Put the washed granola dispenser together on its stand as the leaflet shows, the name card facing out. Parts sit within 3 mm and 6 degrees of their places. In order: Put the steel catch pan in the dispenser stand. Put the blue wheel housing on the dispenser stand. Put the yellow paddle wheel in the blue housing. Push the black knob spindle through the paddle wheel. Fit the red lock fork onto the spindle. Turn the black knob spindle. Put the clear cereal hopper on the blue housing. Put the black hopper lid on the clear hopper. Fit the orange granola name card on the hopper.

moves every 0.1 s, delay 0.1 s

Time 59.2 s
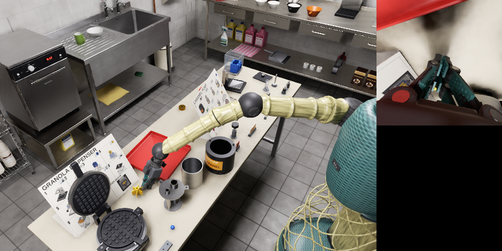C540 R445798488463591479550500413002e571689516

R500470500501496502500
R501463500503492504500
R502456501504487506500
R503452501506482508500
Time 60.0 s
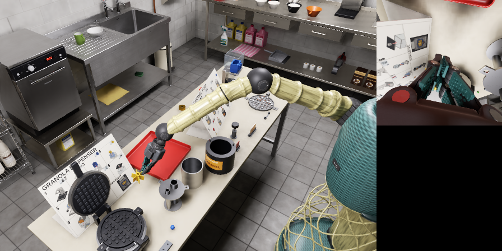C540 R448764489454585475578526444002e578663525

R510462503511474514500
R511465504512475514500
R514466504513476515500
R516468504514476515500
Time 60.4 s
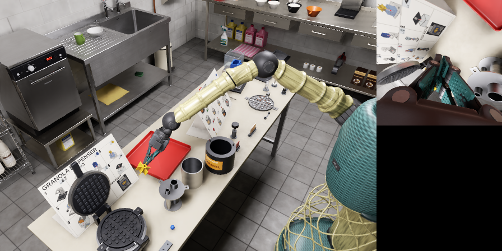C540 R452748490446579471584551483002e585650537

R518470506514476515500
R520472507514477515500
R523474508515478515500
R526476508516479516500
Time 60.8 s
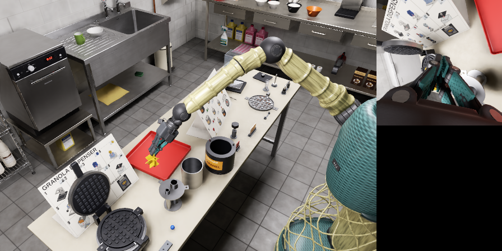C540 R460736493439572468569568524002e593639549

R531479508516479516500
R534482510517479516500
R537486512517480516500
R541491512517482516500
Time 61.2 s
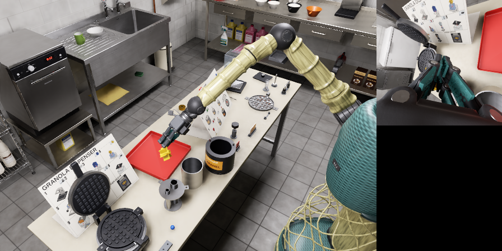C540 R474727497433565465538571559002e604628560

R540495512515485514500
R537498510513488511500
R527501508509492507500e517483495
R518503506505495504500e511489495
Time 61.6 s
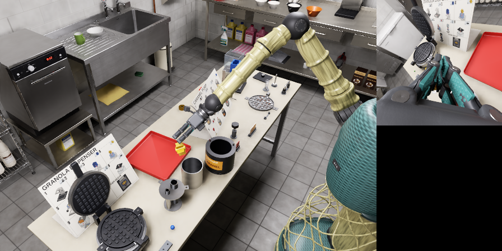C540 R491725502428559463509561578002e617617561

R508502503
hold
R500500500
hold
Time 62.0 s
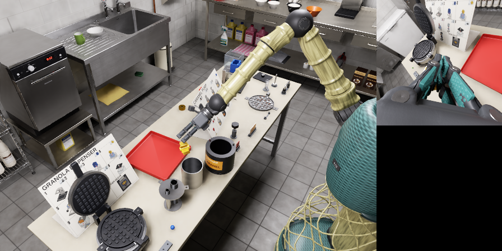C540 R494726504428558462506559580002e620614560

hold
hold
B499500498
B498500490
B495500479
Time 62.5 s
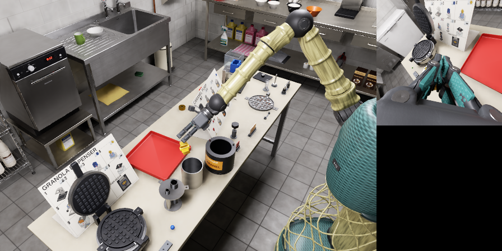C540 R494726505428558463507559580002e620614560

R501499501 B493500468
R502498502 B491500458
R501499502 B488501448
B486501440
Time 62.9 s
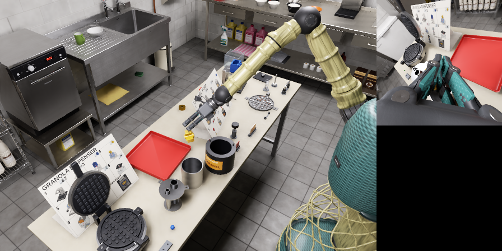C540 R500726525425558469514559579002e631614569

B484501434
R502499500 B483501430
B483501424
R501499500 B482501422
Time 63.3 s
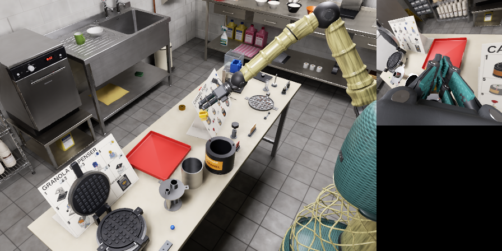C540 R525726572420558487531560574002e658614585

B481501421
B482501421
B483501423
B483501428
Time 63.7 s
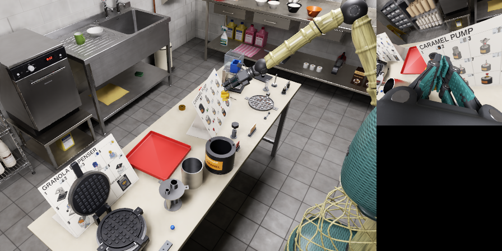C540 R561726615419558506547560565002e693614596

B484501432
B486501440
R499499499 B488501449
B490501458
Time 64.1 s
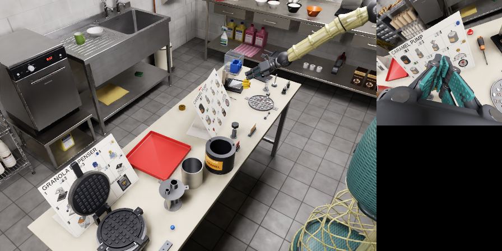C540 R593726640421558520558560556002e724614599

R497500498 B493501469
B495500479
B498500490
R498500499 B504500497
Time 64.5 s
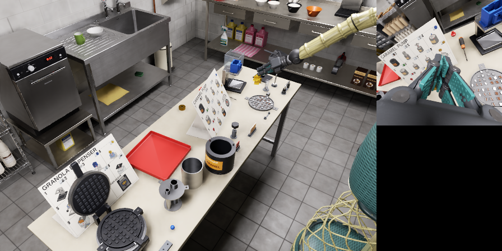C540 R614726652423558528563560549002e739614597

R497501499 B513500498
B524500496
B535500494
B544500492
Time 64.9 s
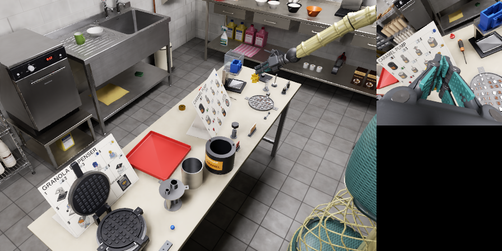C540 R609725657424558529564559549002e735614600

B552500491
B557500491
B560500491
B562500490
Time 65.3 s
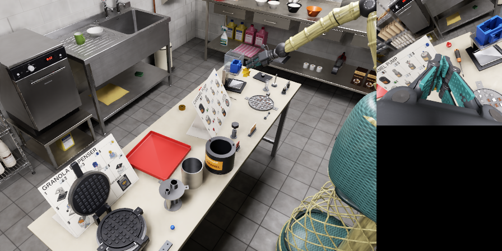C540 R597726677424558530565560547002e723614616

B561499490
B558500491
B553500494
B545500493
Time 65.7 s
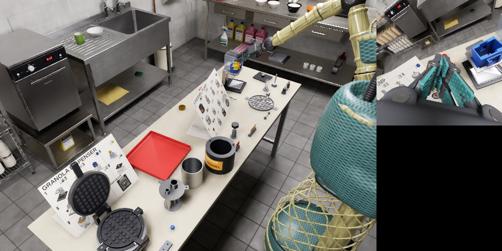C540 R586726697425558532566560546002e709614635

B536500494
B526500496
B515500498
hold
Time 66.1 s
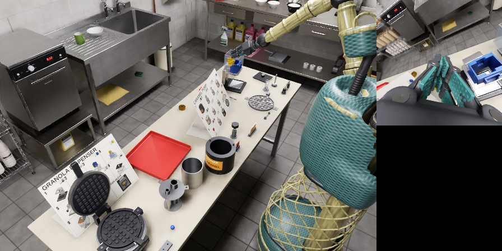C540 R578726712426558533567560545002e701614647

hold
hold
hold
hold
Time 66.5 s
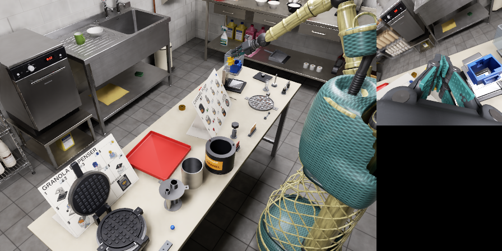C540 R578726712426558534567560545002e700614648

hold
hold
hold
hold
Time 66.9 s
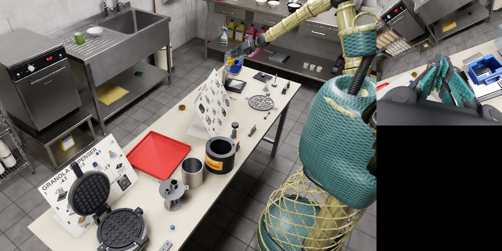C540 R578726712426558533567560545002e700614648

R500500500
R501499501501499500500
R504498505503498500500
R507497511506496499500
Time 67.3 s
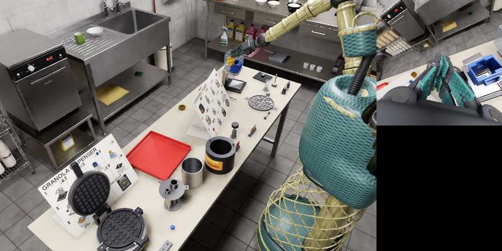C540 R578726712425558533566559546002e700614648

R510495516511493498500
R513494520516490497500
R516493524520488497500
R517495527522487496500
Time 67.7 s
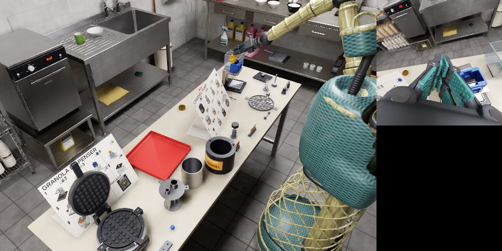C540 R583724720423554535561546564002e704615651

R517498528524487496500
R516502526524488496500e486499496
R514507521521490496500e479500495
R511512518518492496500
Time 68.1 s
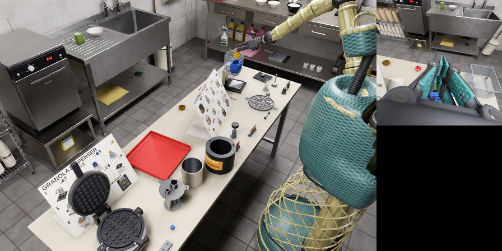C540 R590724731419546537549517586002e705617652

R508514514513495498500
R506513510508497499500
R503511504504498499500
R501506500
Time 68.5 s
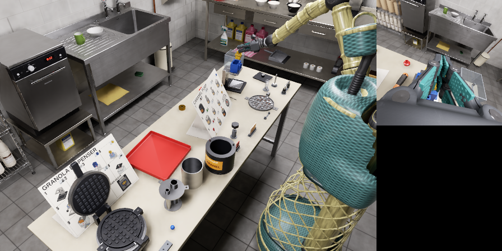C540 R593729737418542538542500591002e698619653

hold
hold
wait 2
R498501498501500501500
R497502496501500502500
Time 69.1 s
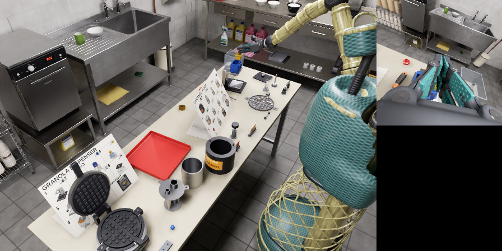C540 R594730737418542538542500591002e697620654

R496503496502500503500
R496503497502500503500
R497503496502500503500
R497503496501500504500
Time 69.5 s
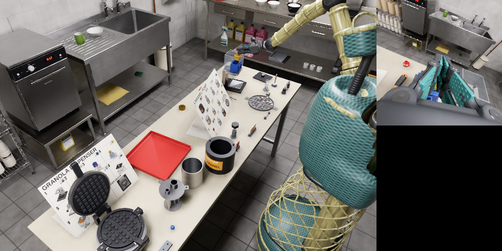C540 R592732735416538539542499591002e694620653

R497503496501501504500
R497502496502500503500
R497503497
R499505499
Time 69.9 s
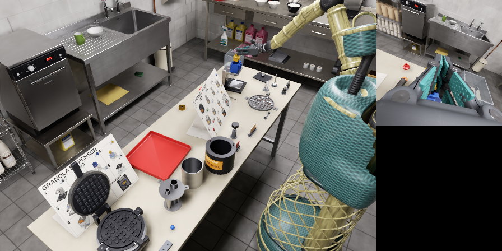C540 R591733734414533540542499591002e691622654

R500505500
R500505500
R500505499
R500505499
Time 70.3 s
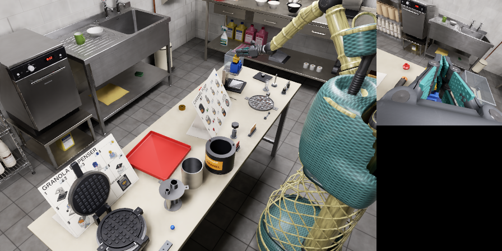C540 R591735734414533540542499591002e690623654

R500506500
R501504500
R502502499
R502501498
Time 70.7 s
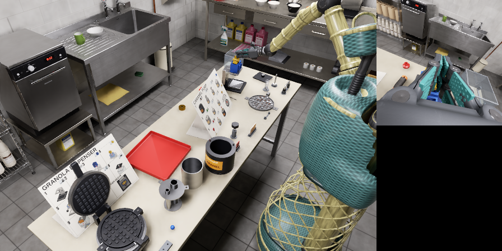C540 R591738734414533540542499591002e689624655

R501502498
R499502500
R497502501
R497502501
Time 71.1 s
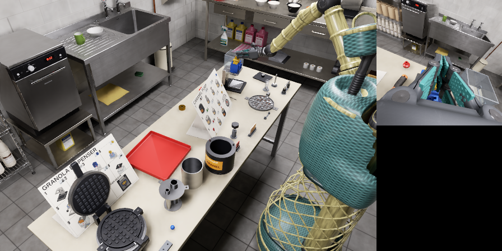C540 R591738733414533540542499591002e689624656

R499502500
R499503500
R499504500500500499500
R499505500499501498500
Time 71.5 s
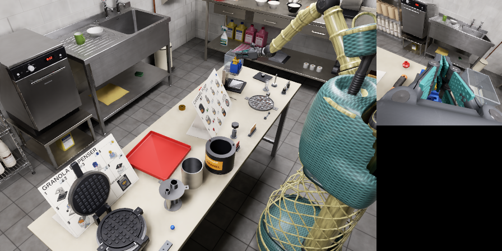C540 R591739734414533540542499591002e688625656

R498505500498501496500
R498504500498500495500
R497504501498500495500
R498505501498500496500
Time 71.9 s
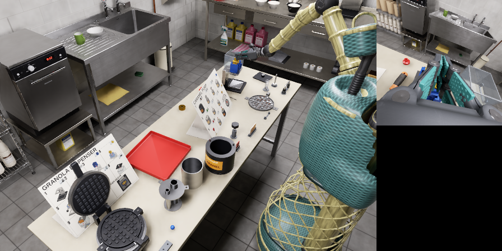C540 R590742734416538539542499591002e687625656

R499506500
R499506500
R499505500
R500505500
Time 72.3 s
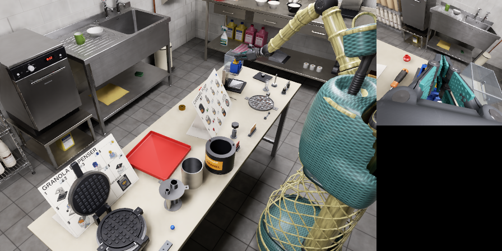C540 R589744734418542539542499591002e686626656

R500505499
R500506500
R499506500
R499505500
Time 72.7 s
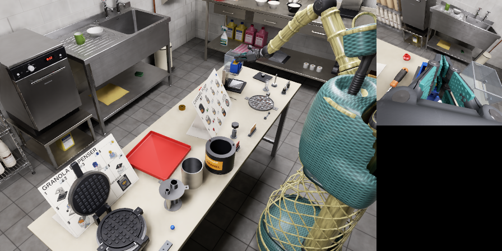C540 R589747734418542539542499591002e685627657

R500505500
hold
hold
R500500500
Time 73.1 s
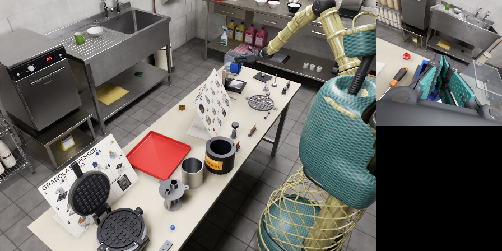C540 R589748734418542539542499591002e684628658

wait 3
R499500500500500500510
R499500500500500500508
hold
hold
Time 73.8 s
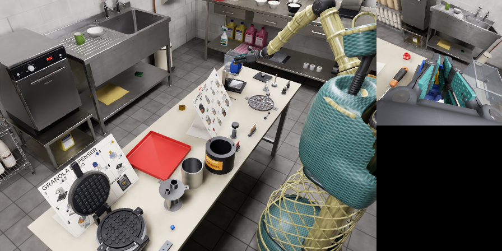C540 R589748734418542539542499591010e684628658

hold
hold
R501497499
R501495498
R504493494
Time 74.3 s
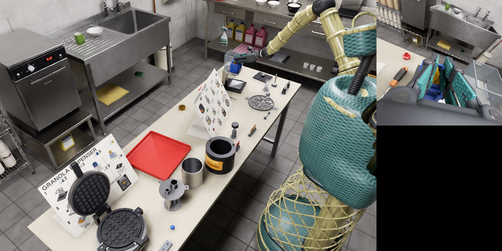C540 R589748734418542539542499591014e684628657

R508493488
R511496477
R513500466
R512507453
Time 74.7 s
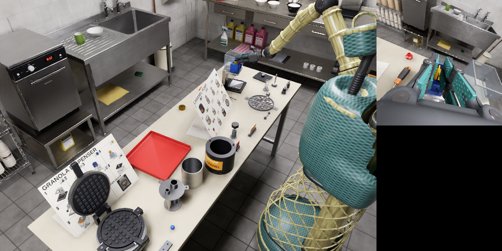C540 R593746729418542539542499591014e686624654

R508511445
R503515439500499498500
R499515438500497496500e472489469
R496514437500495494500
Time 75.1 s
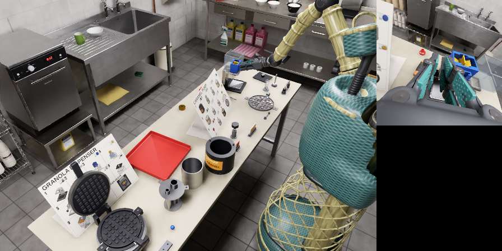C540 R597750706418542539542498591014e679618644

R493514436500494491500
R491514436500491488500
R490513436500489486540
R489513437500487485540
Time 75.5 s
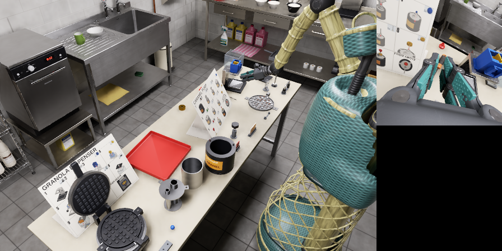C540 R595756679421552532533493594014e667614628

R489512437500485485540
R488512437499484484535e492491470
R487511437498484484500
R485511436498483485500
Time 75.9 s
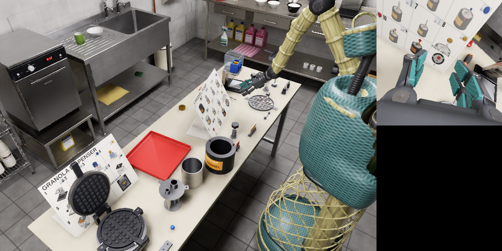C540 R590761652430569517511488599068e660610611

R485510438498482486500
R484510438498482486500
R483510438497483488500
R482508439496485489500
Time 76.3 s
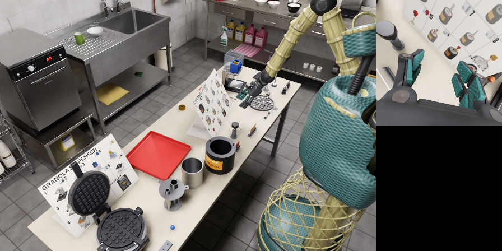C540 R584766625445583500484490598070e661608609

R481506442496486491500
R482504449497489493500
R482502457498492495500
R485501469498495498500
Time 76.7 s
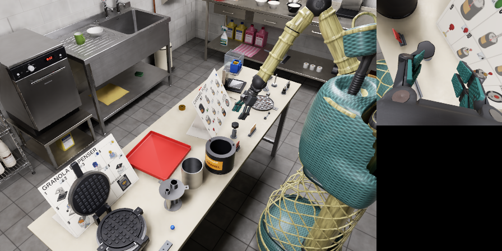C540 R577770600458590487464497593070e660614621

R490500482498497499500
R496499492
hold
hold
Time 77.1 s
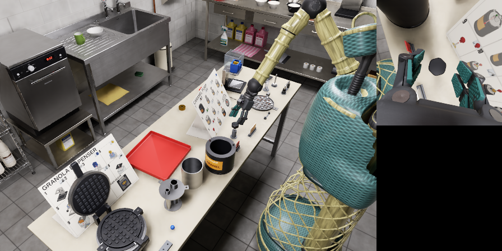C540 R573770591462591483460500591070e657618624

hold
hold
hold
R500501501
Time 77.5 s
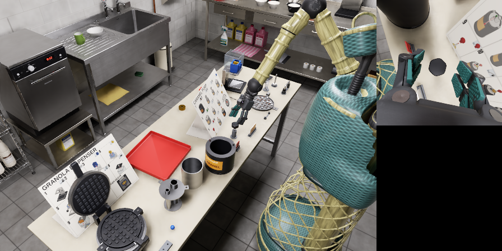C540 R573770591462591483460500591070e658618625

hold
hold
hold
R499504500
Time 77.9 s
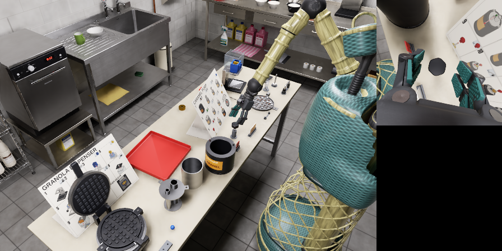C540 R573770591462591483460500591070e657618625

R498509499500499500500
R497516499
R498521499
R499521499
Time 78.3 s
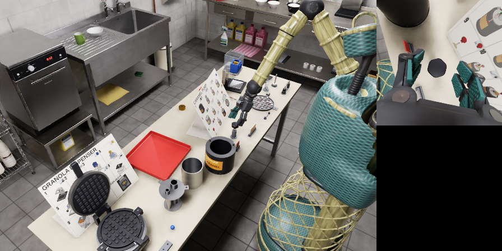C540 R572773591462591482459500591070e654620624

R500519499
R500514499
R500509500
hold
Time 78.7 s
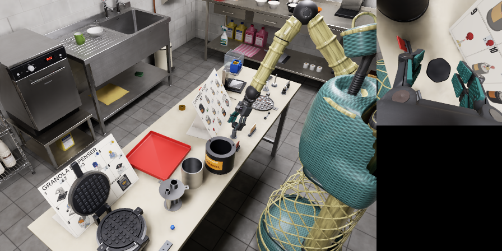C540 R572782591462591482459500591070e646624618

hold
hold
R500500500500500500463
hold
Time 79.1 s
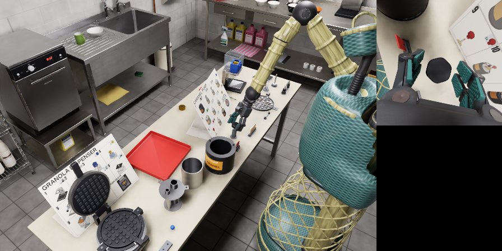C540 R572783591462591483459500591070e645624617

hold
hold
hold
hold
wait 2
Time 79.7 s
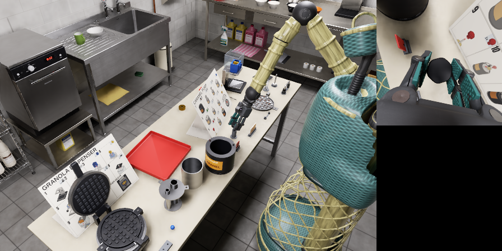C540 R572783591462591482459500591043e645624617

R500497500
R500493500
R500486500
R501482500
R501477500
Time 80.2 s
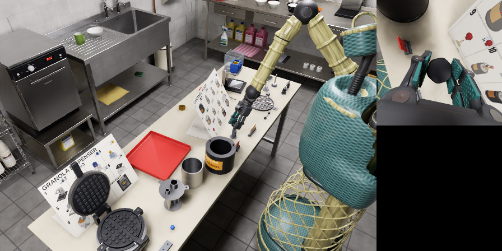C540 R572781591462591482459500591043e648622619

R500474500
R501472502
R504472504e530496527
R510474513
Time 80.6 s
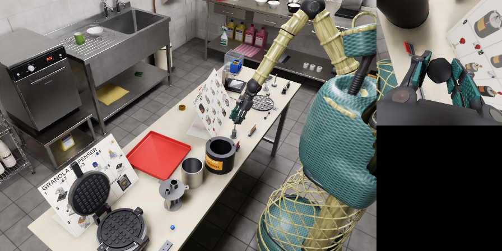C540 R572770591462591483459500591043e658619626

R516478524500499500500
R523482536500498501500
R528488546501497502500
R530493553504494504500
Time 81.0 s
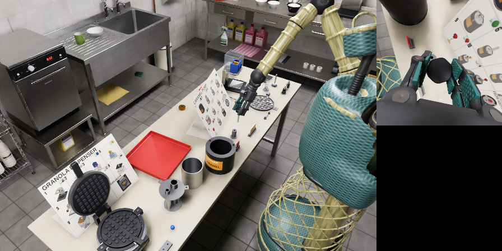C540 R578760601461590482458499591043e675619642

R530496555508490507500e554507532
R529498554512486510500e550503521
R527499551515483512500e542498510
R521500542515484511500e527491497
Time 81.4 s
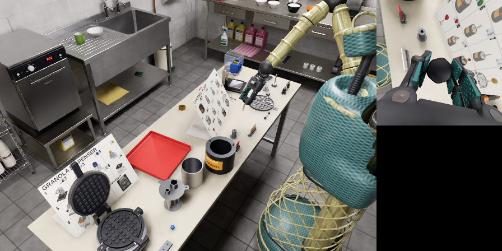C540 R591758624454588485446486583043e699622657

R515500533513487509500e506480479
R512501526512488507500
R513500527514486508500e471464449
R516500533517485509500e463468446
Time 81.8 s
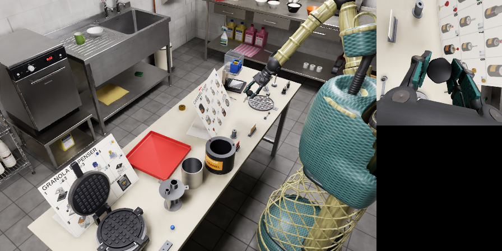C540 R599758640444582490433462564043e705616652

R517499538520484511500e465479458
R518500541522483511500e468490471
R518501543524483511500e473498483
R518502542525484511500e478505495
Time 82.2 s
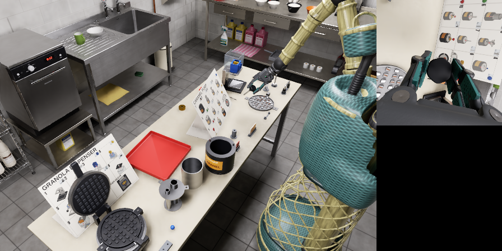C540 R606758653435575496429440537043e692607635

R518502541526485510500e483509505
R518502542527485510500
R517503543527486509500
R517504544528487508500
